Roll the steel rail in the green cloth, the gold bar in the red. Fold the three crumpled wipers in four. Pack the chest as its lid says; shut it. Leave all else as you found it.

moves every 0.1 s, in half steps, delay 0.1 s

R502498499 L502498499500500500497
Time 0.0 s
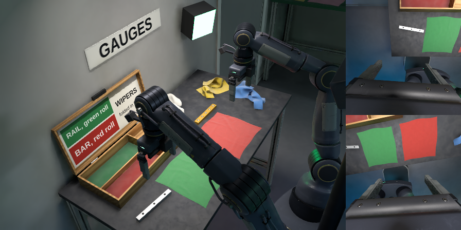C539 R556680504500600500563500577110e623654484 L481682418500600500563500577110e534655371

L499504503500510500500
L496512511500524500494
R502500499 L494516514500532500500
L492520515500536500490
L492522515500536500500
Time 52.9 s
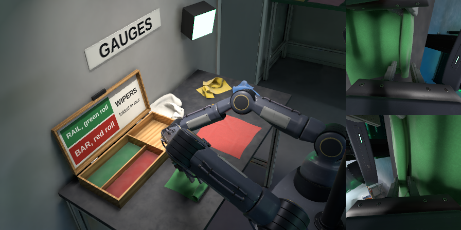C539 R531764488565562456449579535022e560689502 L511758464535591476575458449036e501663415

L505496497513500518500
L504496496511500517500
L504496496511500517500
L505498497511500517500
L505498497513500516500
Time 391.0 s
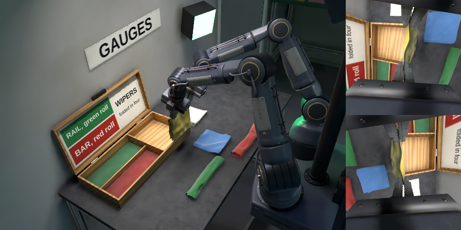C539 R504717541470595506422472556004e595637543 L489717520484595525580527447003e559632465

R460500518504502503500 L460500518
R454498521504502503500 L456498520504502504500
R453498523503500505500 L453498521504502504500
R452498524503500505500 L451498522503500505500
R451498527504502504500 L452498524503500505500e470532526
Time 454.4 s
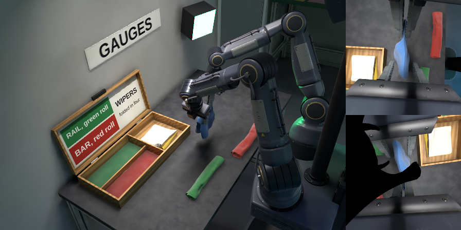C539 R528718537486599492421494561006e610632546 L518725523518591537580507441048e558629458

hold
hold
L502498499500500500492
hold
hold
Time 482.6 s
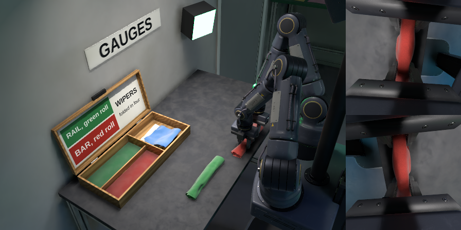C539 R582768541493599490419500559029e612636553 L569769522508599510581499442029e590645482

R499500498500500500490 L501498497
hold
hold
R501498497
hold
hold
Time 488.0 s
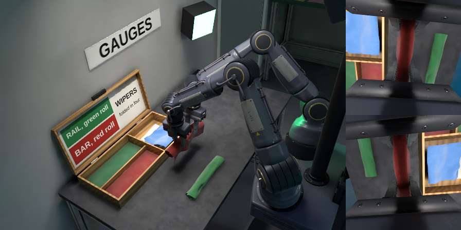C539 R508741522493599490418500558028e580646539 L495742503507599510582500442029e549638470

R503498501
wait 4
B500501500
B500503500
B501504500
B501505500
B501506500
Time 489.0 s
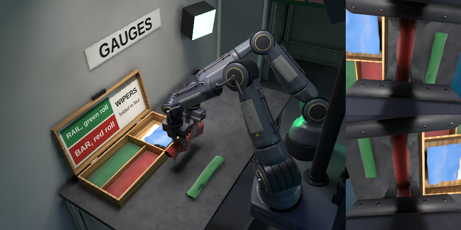C539 R507741521493599490418500558028e580646539 L494742502507599510582500442029e548638469

B501507500
B502508500
B502508500
B502509500
B502510500
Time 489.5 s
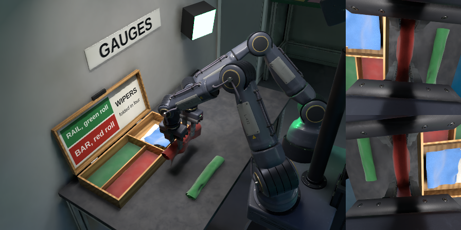C539 R504741518493599490418500558028e577646536 L491742500508599510582500442029e545638467

B502510500
B502510500
B502511500
B502511500
B502510500
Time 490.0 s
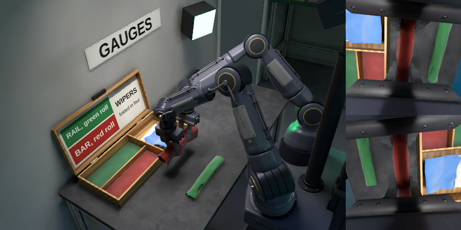C539 R500741515493599490418500558028e573646532 L487742496507599510582500442029e541638463

B502509500
B502509500
B502509499
B502508500
B501507500
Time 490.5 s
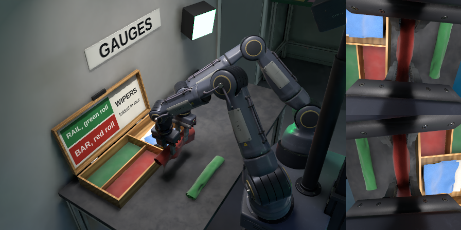C539 R497741511493599490418500558028e569646529 L483742492508599510581500442029e538638459

B501505500
B501504500
B501503500
B500502500
hold
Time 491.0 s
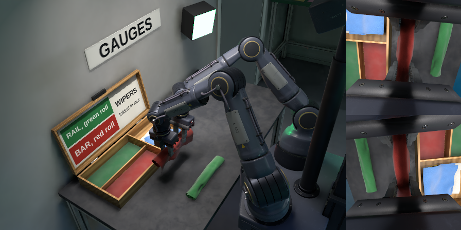C539 R495741509493599490418500558028e567646527 L481742491508599510582500442029e535638457

B500501500
B501502500
B501503500
B501505500
B501506500
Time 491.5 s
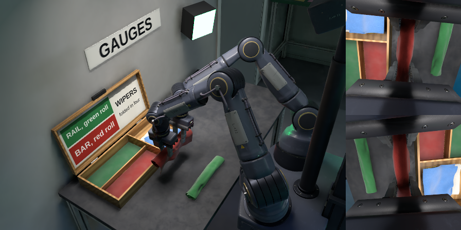C539 R494741509493599490418500558028e567646526 L481742490507599510582500442029e535638457

B501507500
B502507500
B502508500
B502509500
B502510499
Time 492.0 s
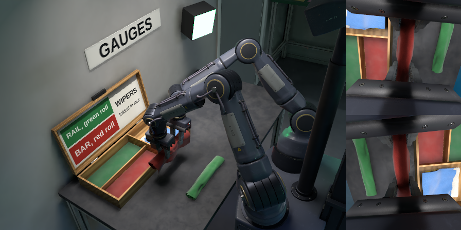C539 R491741506493599490418500558028e564646524 L478742487507599510582500442029e532638454

B502511499
B502510500
B502510500
B502510500
B502510500
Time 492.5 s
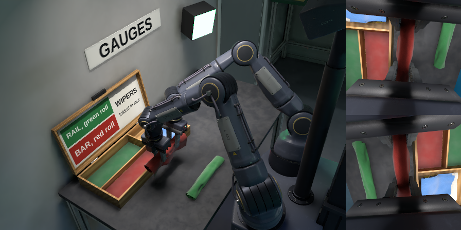C539 R487741502493599490418500558028e560646520 L474742483508599510581500442029e528638450

B502510500
B502509500
B501508500
B501507500
B501506500
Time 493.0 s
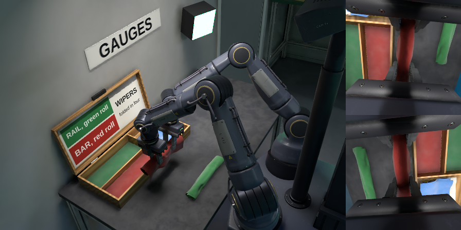C539 R483741499493599490418500558028e556646516 L470742480508599510581500442029e524638447

B501505500
B501504500
B501503500
hold
B500501500
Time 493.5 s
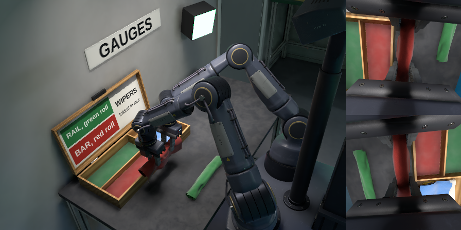C539 R482741497493599490418500558028e554646514 L469742478508599510581500442029e522638445

B500502500
B501505500
B502507500
B502509500
B502509500
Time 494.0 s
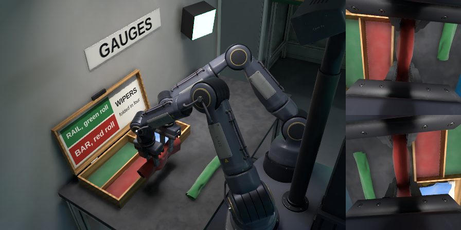C539 R480741496493599490418500558028e553646513 L467742477507599510581500442029e521638444

B502509500
B502508500
B501507500
B501505500
hold
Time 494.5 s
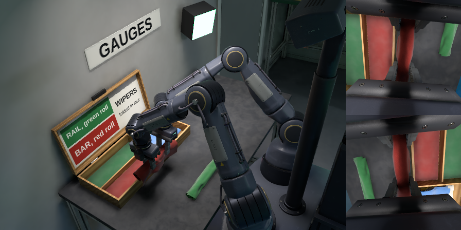C539 R477741493493599490418500558028e550646510 L464742474508599510581500442029e518638440

hold
hold
hold
hold
R502498499 L502498499
R497498499 L497498499
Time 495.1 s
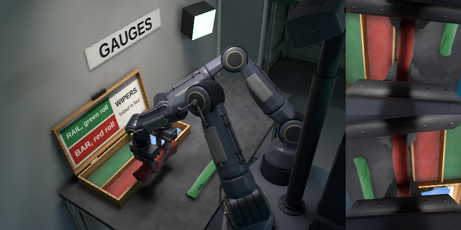C539 R477741492493599490418500558028e549646510 L463742474508599510581500442029e517638440

R484498499 L484498499
R467498501 L467498501
R456498502 L455498500
R450498503 L450498503
R448498504 L448496504
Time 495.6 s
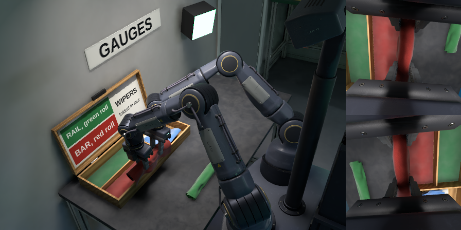C539 R469741493493599490418500558028e545650509 L455742474508599510581499442029e513641441

R446498504 L446496504501500502500
R447498506 L447498506e464532513
R448502508 L448500508
R447512511 L447510511
R449524510 L447522511
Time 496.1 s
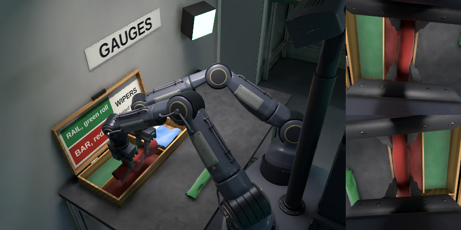C539 R454742495493599490418500558028e535660505 L441742476507599510581500442029e503648443

R460534509 L460532509
R477538507 L475536508
R489538505 L489538505
R497538504 L497538504
R501538502 L501536502
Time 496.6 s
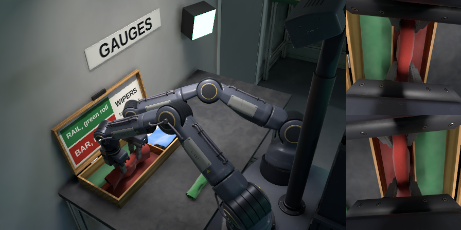C539 R446752497493599490418500558028e527673502 L433752478507599510581500442029e494658445

R503532501 L501532502e493524513
R502518499 L502516499
hold
L502496499
hold
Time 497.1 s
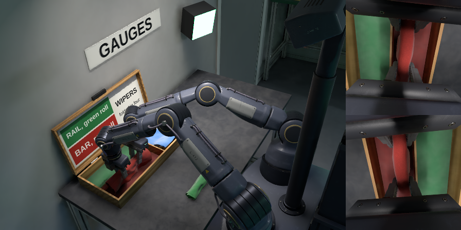C539 R446757497493599490418500558028e525677503 L432758478507599510581500442029e493662447

hold
hold
L503496501
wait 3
R505502497 L506500499
R509506496 L509504496
R513510494 L511508495
R512510492 L513510494
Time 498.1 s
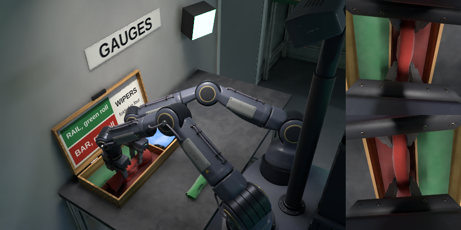C539 R446758497493599490418500558028e526676503 L433758478507599510581500442029e493662447

R512512492 L513510494
R513512491 L513512494
R513514491 L513514494
R512516492 L513514494
R510514493 L511512495
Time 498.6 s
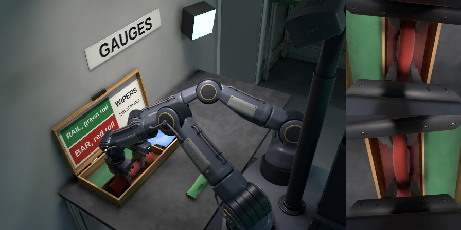C539 R449762495493599490419500558028e527675504 L436762476507599510581500442029e494661447

R507512496 L507510496
R505510497 L504508500
R504508498 L502508499
hold
L502498499
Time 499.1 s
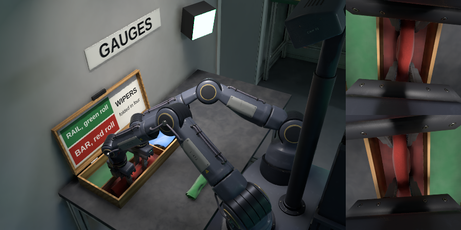C539 R450765494493599490419500558028e526675504 L437765475507599510581500442029e494662448

R502500499
hold
hold
R504496498 L503494501
R505492497 L504492500
R507492496 L505492497
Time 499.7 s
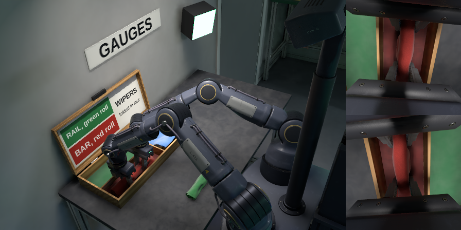C539 R450765494493599490419500558028e526675504 L437766475507599510581500442029e494662448

R506494495 L507494496
R510498493 L511496495
R513500491 L513498494
R512500492 L511498495
R506500495 L507500496
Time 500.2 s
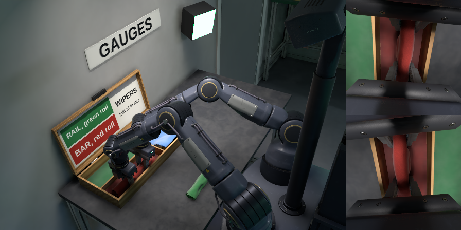C539 R452765493493599490419500558028e527673504 L439765474507599510581500442029e495660447

R504504498 L504502498
R504504498 L504502500
R504502498 L503502501
hold
hold
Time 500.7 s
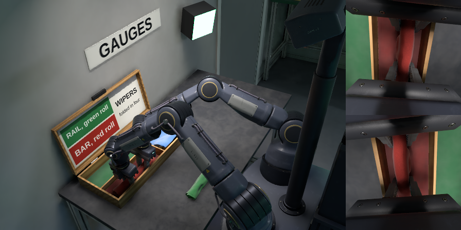C539 R453766492493599490418500558028e528673504 L440766473507599510581500442029e495660447

R502500499
R502500499500500500510 L503498501500500500510
R502500499500500500508 L501498502500500500507
R500498500500500500516 L501496502500500500515
R498498501 L497496504
R496500502500500500521 L496498504501500502523
R496498504 L496500502
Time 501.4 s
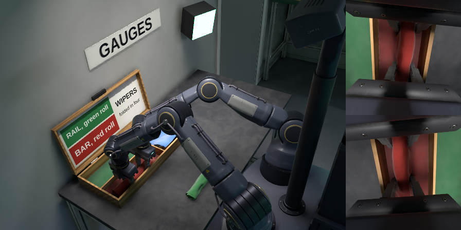C539 R452766492493599490419500558037e527673504 L439766474507599510581500442036e494660447

R496496506500500500503 L496498502500498500506
R497492504 L498492501
R501488502 L500486500500500500500
R502476499 L500476500e507496501
R502466499 L500466500e509492500
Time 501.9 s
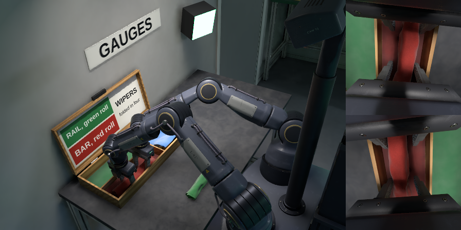C539 R451765493493599490419500558054e527674504 L438765475507599510582500442054e494660447

R502454499 L503454501e511482495
R503444501 L502444499e512476492
R504440498 L505442497e513476491
R507446496 L507446496
R505464497 L505464497
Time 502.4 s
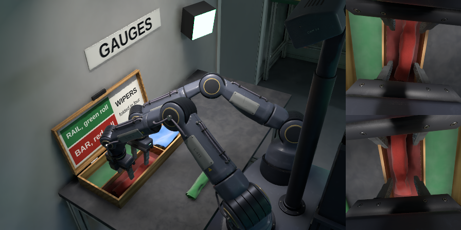C539 R451753493493599490419500558054e529668503 L438752475507599510581500442054e498655445

L504486498
hold
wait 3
R503498501
R504498500
R504498500
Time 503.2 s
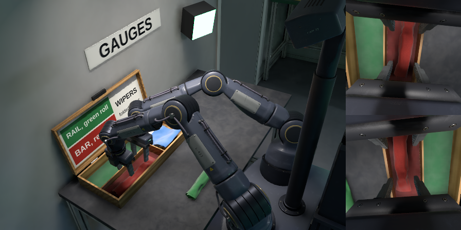C539 R452748493493599490419500558054e531666503 L438748474507599510581500442054e499652444

hold
hold
R523492497 L523492497
R547486495 L547486495
R564480495 L564480495
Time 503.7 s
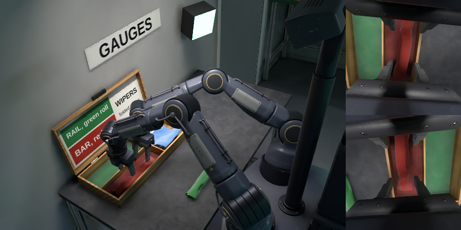C539 R453748493493599490419500558054e532664504 L440748474507599510581500442054e500651444

R572482496 L571482494
R576484496 L576486496e553464494
R578488495 L580488494e553468494
R580490496 L581490493e553468489
R582492495500500500503 L581492493500500500503e550470488
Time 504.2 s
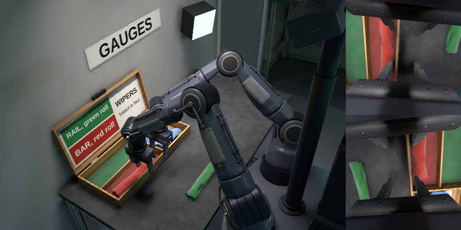C539 R474744491493599490419500558054e545649508 L461744473507599510581500442054e514640441

R584496494 L583496496e550474488
R585502496499498498504 L585500496500500500504e549478487
R589506498 L590504497e550480488
R590506497 L590506497499498498500e550482488
R592508496 L592510496e548486489
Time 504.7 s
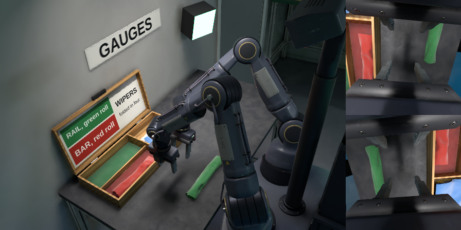C539 R497744490493599490418500558058e560638510 L484744472507599510582501442058e528633437

R588510496 L588512496e546488488
R580512496 L580512496e542490490
R566514494 L568514493e532494493
R558520491 L558520491e524498499
R551526490 L550526488
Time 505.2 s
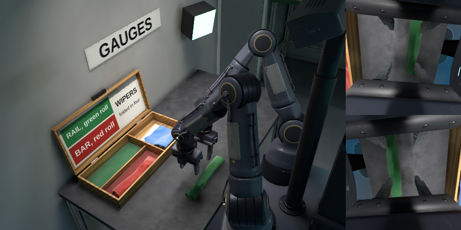C539 R518748489493599490418500558058e572632511 L505748470507599510582500443058e540630434

R539530489 L539530489
R532530488 L533530490
R519520493 L519520493
hold
hold
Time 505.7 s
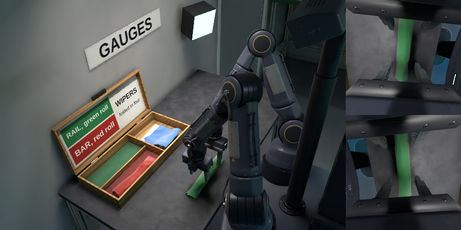C539 R526754487493599490418500558058e572632510 L513755468507599510582500443058e542630436

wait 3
R499498498
hold
R499500498
hold
L499500498
R502500499 L499502498
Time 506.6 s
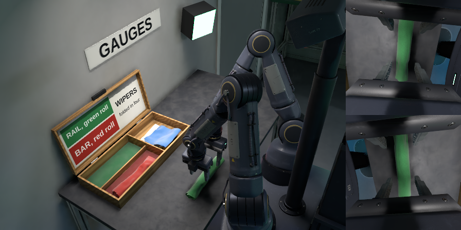C539 R526754487493599490418500557058e572632510 L513754468507599510582500443058e542630436

R502508499 L500510500
R501520502 L501518502
R499526503 L499526503
R499528503 L499528503
R500528500 L500528500
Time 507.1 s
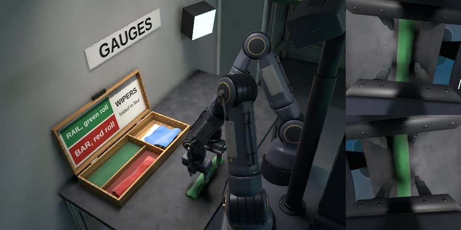C539 R526759488493599490418500557058e568634510 L512759469507599510582500443058e539632439

R502526499 L502526499501500502497
R502526499 L502526499500500500497
R502526499500500500497 L501524497e485516519
R501522497 L501522497e486514516
R502518499 L502518499e486512512
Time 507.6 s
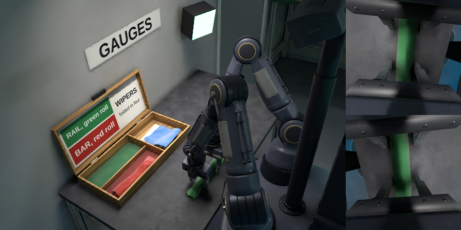C539 R526767488494599490418501557058e561638510 L512766469507599510582500443055e534636444

R502510499 L502512499e488508508
Le495502503
hold
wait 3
R501500497501500502491 L501498497501500502490
hold
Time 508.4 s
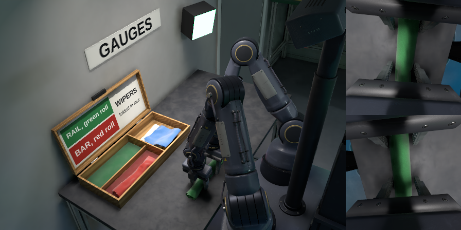C539 R526768488493599490418500557055e558639510 L513769469507599510582500443055e532638445

hold
R500498500
hold
hold
R502498499500500500492 L500500500500500500492
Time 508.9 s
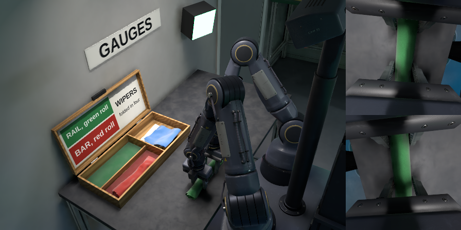C539 R526768488493599490418500557046e558639509 L513768469506599510582500443045e532638445

hold
hold
R501500497
hold
hold
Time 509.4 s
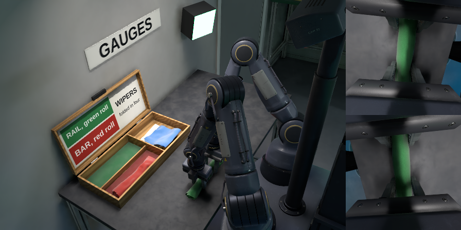C539 R526768488493599490418500557038e558639509 L512769469507599510582500443037e532638445

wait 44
R502498499500500500490 L501498497500500500490
R502498499500500500490 L501498497500500500490
R502500499500500500490 L502498499500500500490
hold
hold
R499498498
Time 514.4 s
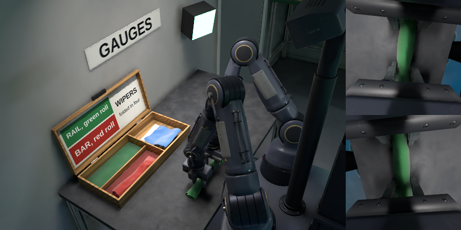C539 R526769488493599490418500557036e558639509 L513768469507599510582500443033e532638445

R499498498500500500492 L501500497502500499493
hold
R502500499 L501500497500500500500
hold
R502500499502500499493 L500500500500500500493
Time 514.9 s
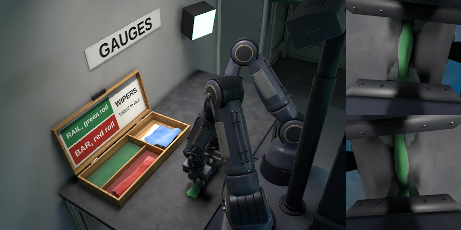C539 R526768488493599490418500557021e558639509 L513768469507599510582500443022e532638445

hold
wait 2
R502500499500500500490 L501500497500500500490
L501500497500500500490
L499500498500500500490
hold
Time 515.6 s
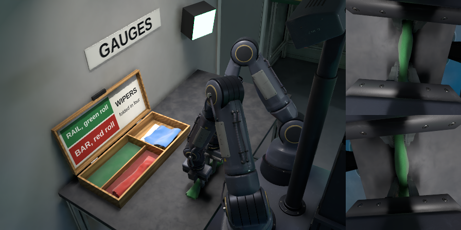C539 R526768488493599490418500557021e558639509 L513768469507599510582500442020e532638445

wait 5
R500480500 L499480498
R500460500 L499460498
R500448500 L497448499e543476474
R496444500 L494444501e542476472
R483444502 L482444500
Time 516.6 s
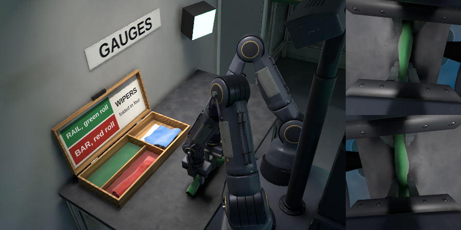C539 R525762488493599490418500558021e565636510 L512762469508599510582500442020e537634441

R469448500 L468448498
R450450498 L450450498
R438454497 L438454497
R432460498 L432460498
R432468498 L432468498e476502501
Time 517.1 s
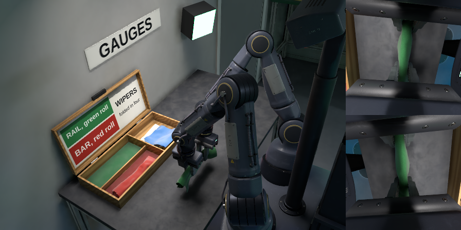C539 R515749488493599490418500557021e570633511 L502749470508599510582500443020e538630434

R436478498 L436478498
R436486498 L436484498501500502500
R439490499 L437490500
R436488501501500502500 L435488499501500502500
R436490501 L434488502
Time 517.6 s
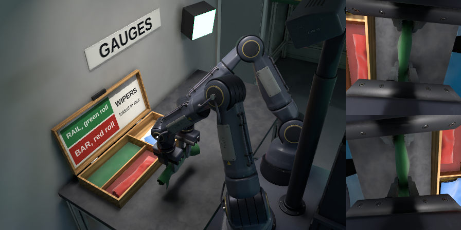C539 R497743489493599490418500557021e561637510 L484744470507599510582500442020e529631435

R433490500501500502500 L433490500501500502500e462518514
R433492500 L433492500502500504500e463520516
R435492499501500502500 L433492500
R437494500 L436492501
R437494500501502502500 L436492501502500504500
